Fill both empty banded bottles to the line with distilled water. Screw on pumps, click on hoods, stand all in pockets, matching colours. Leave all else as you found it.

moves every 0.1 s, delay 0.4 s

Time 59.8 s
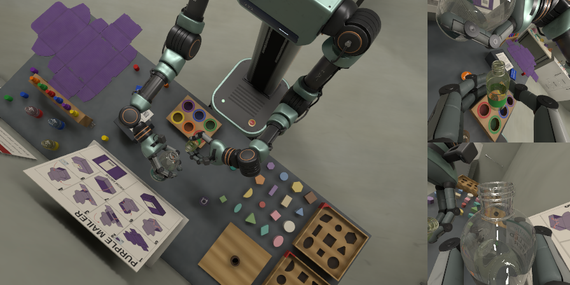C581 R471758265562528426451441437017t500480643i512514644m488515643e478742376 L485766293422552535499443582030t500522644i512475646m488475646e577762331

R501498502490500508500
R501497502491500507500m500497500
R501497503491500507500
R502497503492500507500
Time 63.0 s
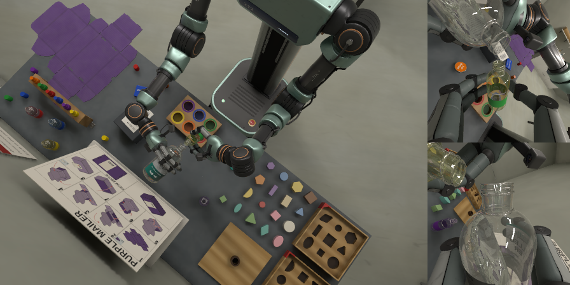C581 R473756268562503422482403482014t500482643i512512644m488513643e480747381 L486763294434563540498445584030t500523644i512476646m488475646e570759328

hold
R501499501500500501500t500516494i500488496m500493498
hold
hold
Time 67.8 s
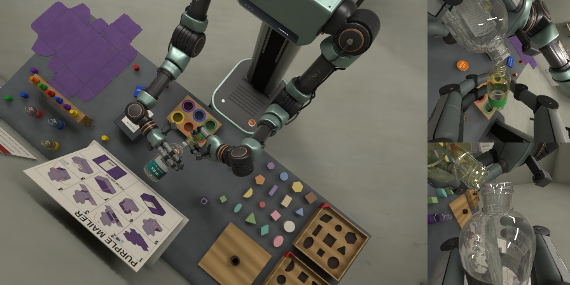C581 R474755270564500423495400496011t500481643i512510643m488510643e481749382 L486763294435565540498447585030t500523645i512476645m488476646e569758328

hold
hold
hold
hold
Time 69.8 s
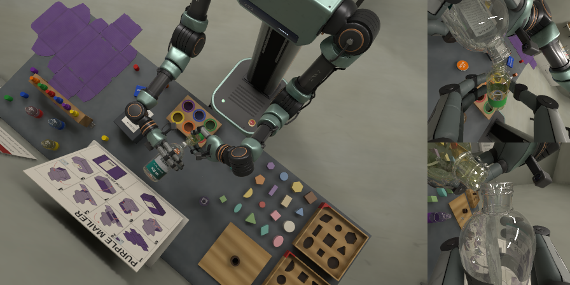C581 R474755270564501423497400497011t500481643i512510643m488510643e481748382 L486763294435565540498447585030t500523644i512476646m488475646e569758328

hold
hold
hold
hold
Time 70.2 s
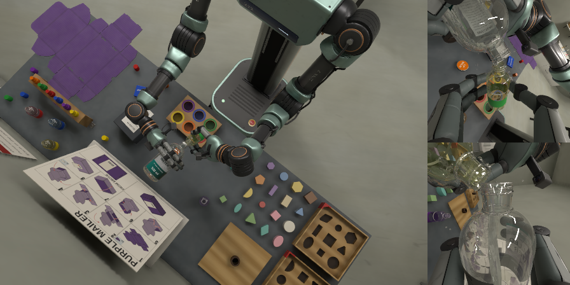C581 R474754270564500423497400498011t500481643i512510643m488510643e481749382 L486763294435565540498447585030t500523644i512476646m488475646e569758328

hold
R501497501499500501500
hold
hold
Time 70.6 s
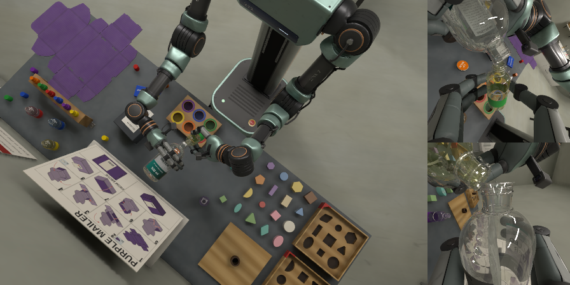C581 R474754270564500423497400498011t500481643i512510643m488510643e481749382 L486763294435565540498447585030t500523644i512476646m488475646e569758328

hold
hold
hold
hold
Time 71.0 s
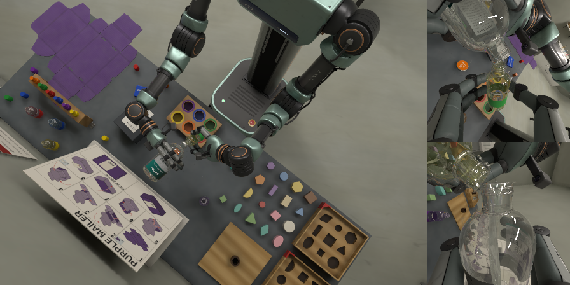C581 R474754270564500423498400499011t500481643i512510643m488510643e481748382 L486763294435565540498447585030t500523644i512476646m488475646e569758328

hold
R501498502500500501500
R501498502500500502500
hold
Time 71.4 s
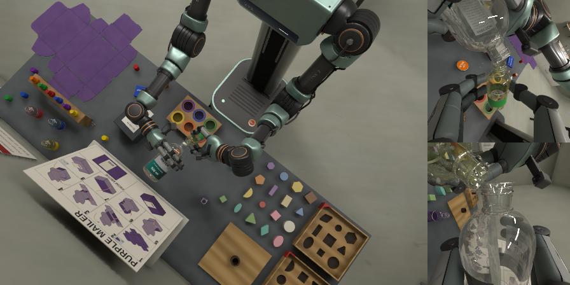C581 R474754270564500423498400499011t500481643i512510643m488510643e481748382 L486763294435565540498447585030t500523644i512476646m488475646e569758328

hold
hold
hold
hold
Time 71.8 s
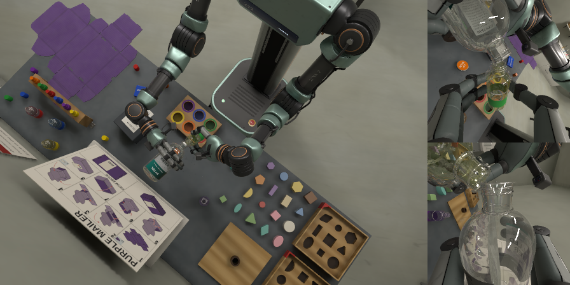C581 R474754270564500423499400499011t500481643i512510643m488510643e481749382 L486763294435565540498447585030t500523644i512476646m488475646e569758328

hold
hold
R501497501499500501500
hold
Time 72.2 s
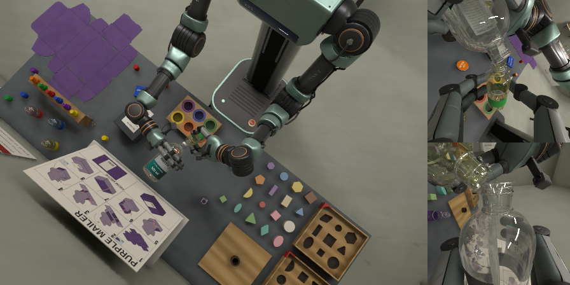C581 R474754270564501423499400499011t500481643i512510643m488510643e481749382 L486763294435565540498447585030t500523644i512476646m488475646e569758328

hold
hold
hold
R501498502
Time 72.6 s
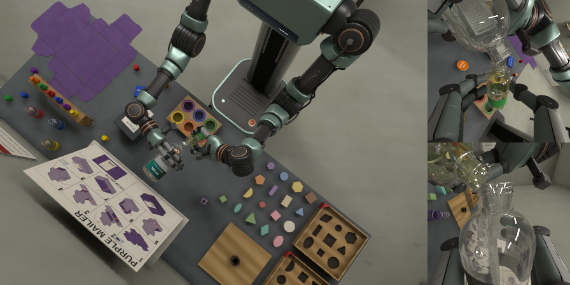C581 R474754270564500423500400499011t500481643i512510643m488510643e481748382 L486763294435565540498447585030t500523644i512476646m488475646e569758328

hold
hold
hold
hold
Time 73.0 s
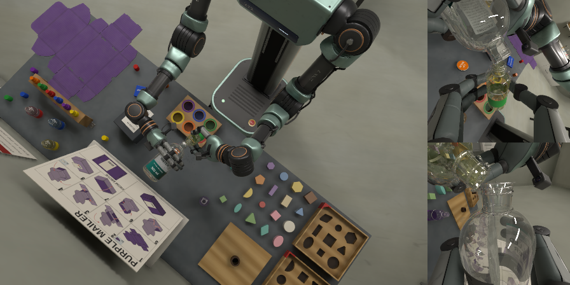C581 R474754270564500423500400500011t500481643i512510643m488510643e481749382 L486763294435565540498447585030t500523644i512476646m488475646e569758328

hold
R501498501499500501500
hold
R501498502499501501500
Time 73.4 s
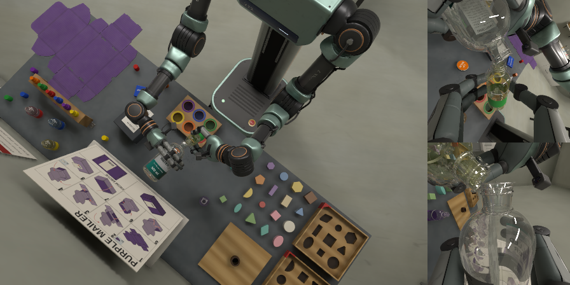C581 R474754270564500423500400499011t500481643i512510643m488510643e481749382 L486763294435565540498447585030t500523644i512476646m488475646e569758328

R501498502
R501498502500500501500
hold
hold
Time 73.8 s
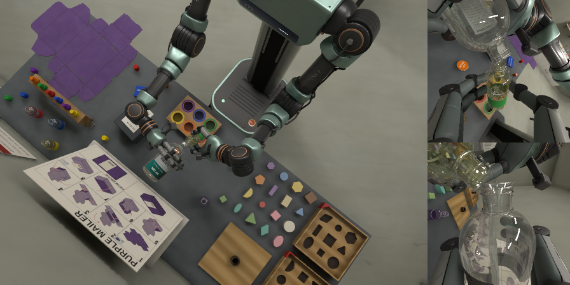C581 R474754270564500423500400501011t500482643i512510643m488510643e481749382 L486763294435565540498447585030t500523644i512476646m488475646e569758328

hold
hold
hold
R501498501
